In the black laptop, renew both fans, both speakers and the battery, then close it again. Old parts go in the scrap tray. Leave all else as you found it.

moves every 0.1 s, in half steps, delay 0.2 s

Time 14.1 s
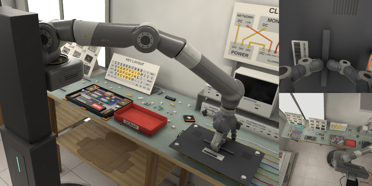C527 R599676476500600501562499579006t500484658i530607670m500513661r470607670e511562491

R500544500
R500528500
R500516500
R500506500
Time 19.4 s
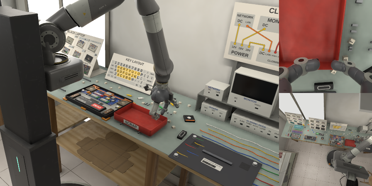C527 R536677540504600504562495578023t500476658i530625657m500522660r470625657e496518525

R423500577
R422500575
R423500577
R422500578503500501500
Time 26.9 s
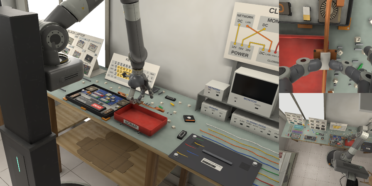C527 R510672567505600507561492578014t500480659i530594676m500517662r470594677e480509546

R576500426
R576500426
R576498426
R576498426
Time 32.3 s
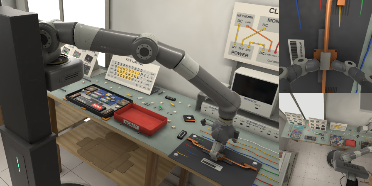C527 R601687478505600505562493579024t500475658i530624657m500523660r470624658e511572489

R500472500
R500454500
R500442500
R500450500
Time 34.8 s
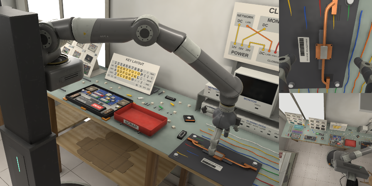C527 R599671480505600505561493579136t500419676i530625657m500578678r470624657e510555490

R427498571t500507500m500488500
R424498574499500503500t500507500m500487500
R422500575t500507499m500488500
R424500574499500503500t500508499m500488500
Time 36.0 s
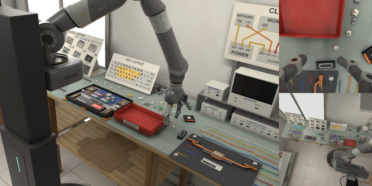C527 R551671528503600503562496578066t500446676i530625657m500535678r470624657e498518517

R424500574t500512500
R424498574499500503500t500512500m500498500
R424498574t500503500i500499501m500493499
R422500575t500513497i500496503m500477493r500495504
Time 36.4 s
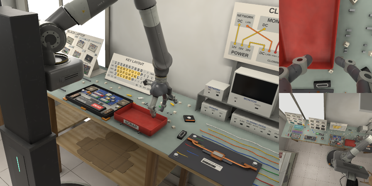C527 R534671544503600502562497578050t500459676i530625657m500532678r470624657e492513529

R424500574498498501500t500501500i500499500m500499500r500501500
R424500574t500514497i500498502m500488496r500497503
R424500574499500503500t500499501i500503497m500513503r500503498
R424500574m500510502
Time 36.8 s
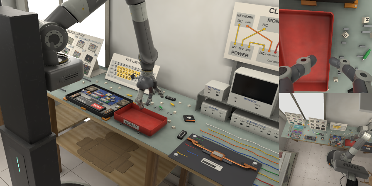C527 R517671561502600501562498579030t500467675i530622659m500521675r470622659e483510543

R424500574
R426500574499500503500i500505496
R431500566i500505496
R442500558
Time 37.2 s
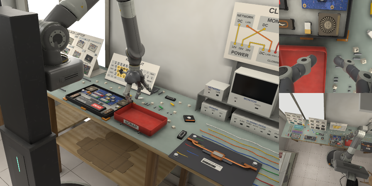C527 R500671578501600501562499579040t500467675i530620661m500530678r470624658e472509556

R460502540i500502498
R477506521
R491504509
hold
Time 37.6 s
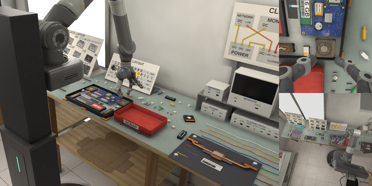C527 R488671589500600500562500579041t500467675i530625657m500531678r470624658e463509565

R500500500
hold
hold
hold
hold
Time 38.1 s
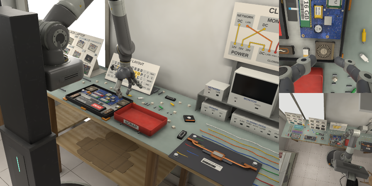C527 R488672589500600500562500579041t500467675i530625657m500531678r470624658e463510566

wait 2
R502514499
R502528499
R500540500
R501542502
R500532500
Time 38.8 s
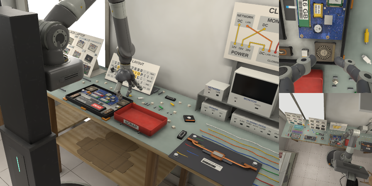C527 R488675589500600500562500579041t500467675i530625657m500531678r470624658e464512567

R498518501
R498508501
hold
hold
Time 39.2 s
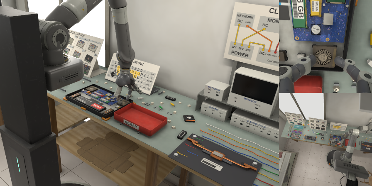C527 R488682589500600500562500578041t500467675i530625657m500531678r470624658e467518570

Rt500503500m500497500
Rt500504500m500496500
hold
Rt500504500m500496500
Rt500504500m500496500
Rm500496500
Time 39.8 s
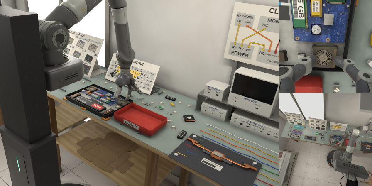C527 R488682589500600500562500579036t500469675i530625657m500529678r470624658e467518570

Rt500499500m500496500
Rt500505498i500499501m500491497
Rt500519494i500494505m500471489r500497502
Rt500531487i500493506m500455477r500493506
R499500498t500535484i500493506m500451472r500491508
R499488498i500492506r500492506
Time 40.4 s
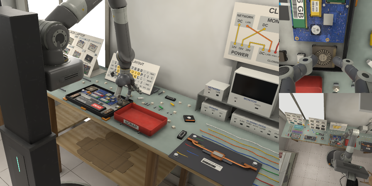C527 R488682589500600501562500579033t500471676i530623658m500527678r470623659e467518570

R501470497i500492506r500494505
R502448492i500492506r500494504
R506436481i500492505r500495503
R514448458i500492505r500497502
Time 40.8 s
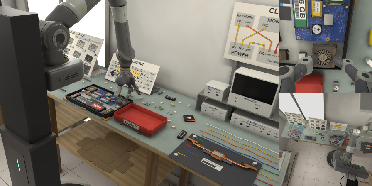C527 R488679589500600500562500579033t500471676i530614666m500527678r470612667e466516569

R523468433498500501500
R531486413i500494503
R533496405
R532500411i500495502
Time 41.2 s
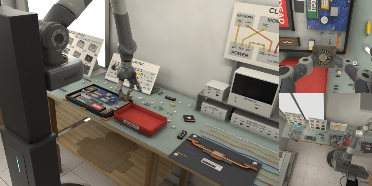C527 R491668580500600500562500579033t500471676i530605672m500527678r470604673e465506559

R527500422i500495502
R517500443i500495502
R512500467
R506500486
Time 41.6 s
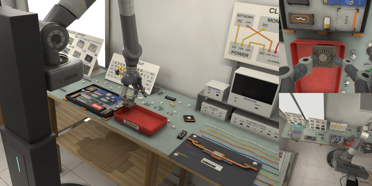C527 R498668561500600500562500579033t500471676i530599674m500527678r470605672e474503547

hold
hold
hold
R497518499
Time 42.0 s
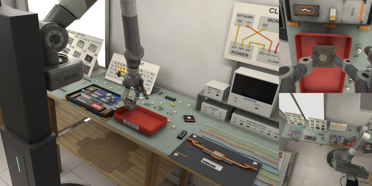C527 R499668556500600500562500579033t500471676i530596676m500527678r470605672e476503543

R497536499
R497550499
R500554500
R500542500
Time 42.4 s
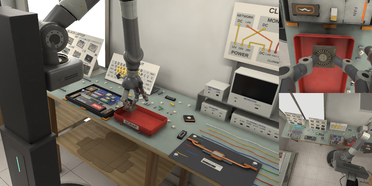C527 R499672556500600500562500579033t500471676i530595676m500527678r470605672e478506545

R500524500t500534485m500451473r500503498
R500510500t500526490i500507497m500462482r500505496
Rt500509497i500520489m500485495r500510493
Rt500497500i500518489m500502500r500517487
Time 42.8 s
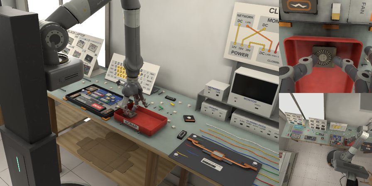C527 R499681556499600500562501579033t500471676i530595676m500527678r470606672e484514548

Rt500495500i500518488m500505500
Ri500514489m500506500r500509492
Rm500504500r500505496
Rr500505496
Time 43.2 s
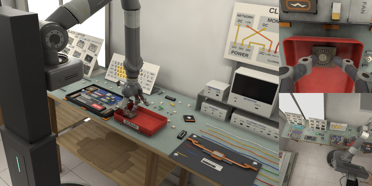C527 R499681556500600500562500579033t500470675i530612667m500527678r470616665e484515548

Rr500503497
Rr500504496
hold
hold
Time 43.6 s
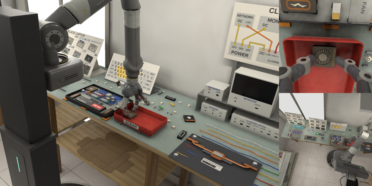C527 R499681556500600500562500579042t500466676i530624657m500532678r470622659e484515548

R500486500
R500470500
R502452499500502500500
R506444499500506500500
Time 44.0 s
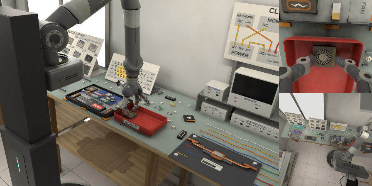C527 R499680556500600500562500579042t500466676i530625657m500532678r470624657e483514547

R519458501500516500500
R535480502500530500500
R553494501501544502500t500501500e504508507
R565498499499552503500e507516512
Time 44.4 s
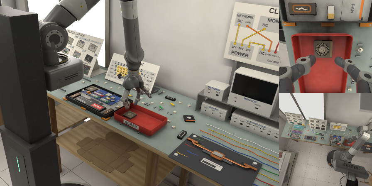C527 R501670556500600500567500575042t500466676i530625657m500532678r470624657e478505544

R570500499500556500500
R571500501499558498500
R571500501500560500500
R569502502500560500500
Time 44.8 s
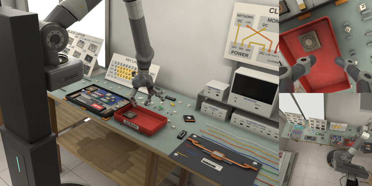C527 R514669556499600500590500544042t500467676i530625657m500532678r470624657e479508546

R571500501499558498500
R571498501499558498500
R570500499499558498500
R571502501501558497500
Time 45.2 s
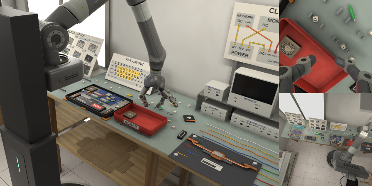C527 R528669556499600500600501504042t500467676i530625657m500532678r470624657e481514551

R571500501501558497500
R571498501500558500500
R571500501500558500500
R571502501499556498500
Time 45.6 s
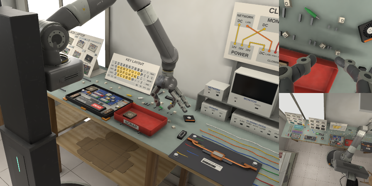C527 R546669556500600500589500454042t500467676i530625657m500532678r470624657e484523556

R571500501501556497500
R571500501501558497500
R570500499499558498500
R570502499499558498500
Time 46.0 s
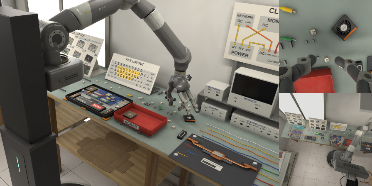C527 R562669556499600500559500420042t500467676i530625657m500532678r470624657e488535559

R564504500502552499500
R553508501502544499500
R538512498501532497500
R521514500501518497500
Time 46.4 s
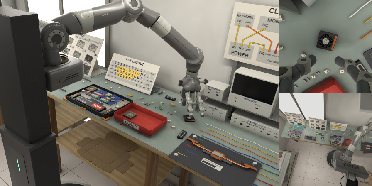C527 R577669556499600500519500402042t500467676i530625657m500532678r470624657e494548559

R511508499
hold
R500498500
R498498501500500500500
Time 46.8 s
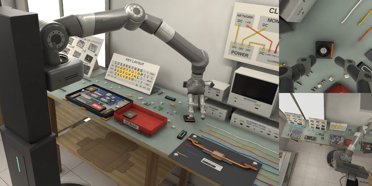C527 R583672556499600500503500400042t500467676i530625657m500532678r470624657e496555557

hold
hold
R498518501
R494536501
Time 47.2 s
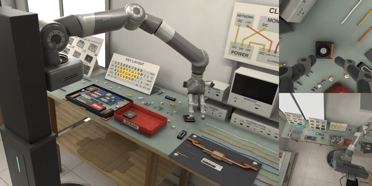C527 R583672556500600500503500400042t500467676i530625657m500532678r470624657e496555557

R496548500
R500550500
R500540500
R500526500
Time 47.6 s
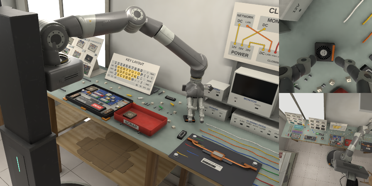C527 R582678557499600500503500400042t500467676i530625657m500532678r470624657e497559557

R498512501
hold
hold
hold
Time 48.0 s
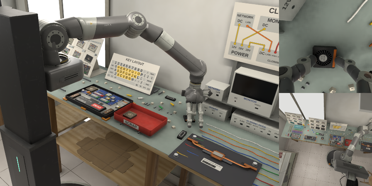C527 R582685556500600500503500400041t500467675i530625657m500532678r470624657e498564556

Rt500504500m500495500
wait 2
Rt500504500m500495500
Rt500504500m500495500
Rm500495500
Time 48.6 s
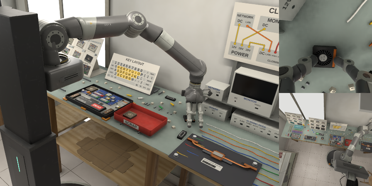C527 R582684556500600500503500400036t500470675i530625657m500529678r470624657e498564556

Rt500499500m500494499
Rm500494500
Rt500501500m500498500
Rt500514496i500497503m500480493r500497503
Rt500527490i500493506m500463482r500493506
Rt500536484i500493506m500450471r500493506
R499496503i500492506r500492506
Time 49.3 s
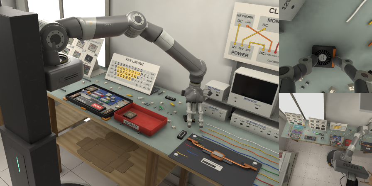C527 R582684556500600500503500400033t500470676i530624658m500526678r470623658e498564556

R499482503i500492506r500492506
R498458501i500492506r500492506
R492436502500496500500i500492505r500492505
R480432506500486500500i500492505r500492505
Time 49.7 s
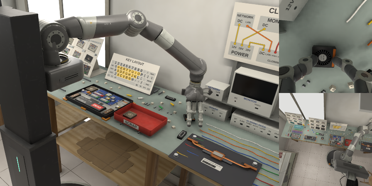C527 R582683557500600500503500400032t500470676i530615665m500526678r470615665e498562556

R464446513500472500500i500492505r500492505
R445466520498460501500i500492505r500492505
R431484523498448501500r500492504
R424496527498442501500
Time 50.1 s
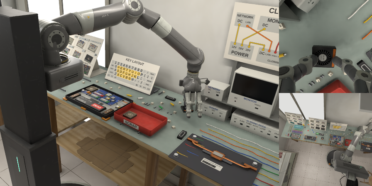C527 R576669559501600501518500402032t500470676i530604672m500526678r470604672e493548559

R423498525499442503500
R421498526499442503500r500496501
R422500528500444500500
R422500528500444500500e468458508
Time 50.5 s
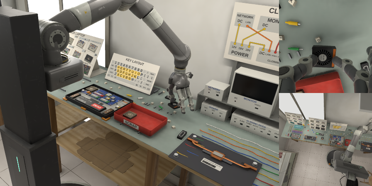C527 R561668564500600500554500416032t500470676i530600675m500526678r470598675e486535563

R423500525499442503500
R421500526499442503500
R422500528499442503500
R422498528498442501500
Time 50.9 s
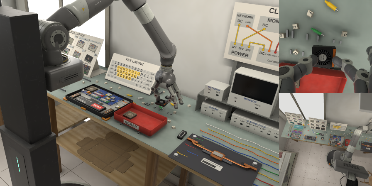C527 R542668570500600500588500453032t500470676i530600675m500526678r470594676e478524564

R422500528500444500500
R421500526501444502500
R423500525499442503500
R424500527499442503500
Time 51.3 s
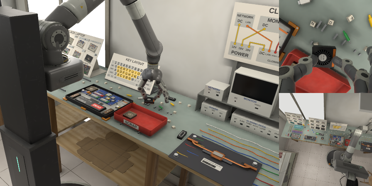C527 R524668577501600500600499496032t500470676i530600675m500526678r470594676e473516563

R422500528499442503500
R421498526500444500500
R421498526500444500500
R427506525499446503500
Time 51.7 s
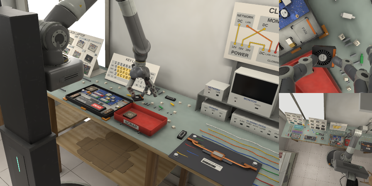C527 R507668583500600500591500541032t500470676i530600675m500526678r470594676e468511563

R435514523499452503500
R449526518500462500500
R466534509500476500500
R482532505500488500500
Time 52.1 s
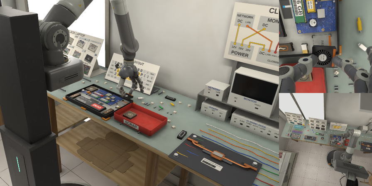C527 R491670588500600499568501573032t500470676i530600675m500526678r470594676e463509565

R495522503
R500512500
R500504500501500502500
R500500500
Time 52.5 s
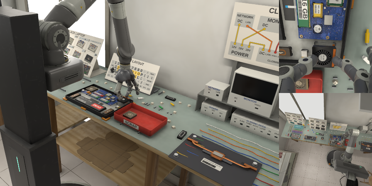C527 R488676589500600499562501579032t500470676i530600675m500526678r470594676e463513569

hold
hold
R500512500502500490500
R501524502502500483500
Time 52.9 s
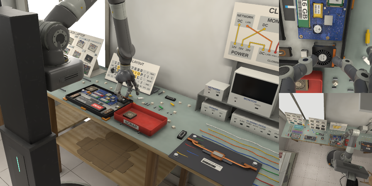C527 R488676589499600500561501579032t500470676i530600675m500526678r470594676e464514568

R497522504502500487500
R499512503
R499506498
R496502502
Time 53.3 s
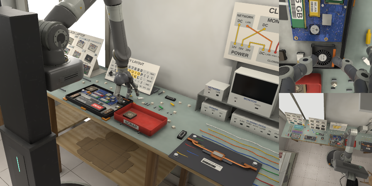C527 R488680590508600501562495579032t500470676i530600675m500526678r470594676e461516572

R496502502503498505500
R500502500506498508500
R500502496506500506500
R497502495
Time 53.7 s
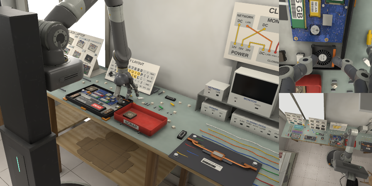C527 R488681590505600503561495579032t500470676i530600675m500526678r470594676e463517572

R499504498496500505500
R503504501490502507500
R503506501
R501502502t500535484i500500499r500501500
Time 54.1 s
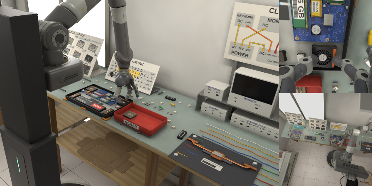C527 R488681589502600502561497579032t500471676i530600675m500526679r470594676e467517569

Rt500527489i500506496m500461480r500508497
Rt500510497i500518488m500484494r500519490
Rt500498500i500521486m500502499r500523487
Rt500496500m500505500r500519487
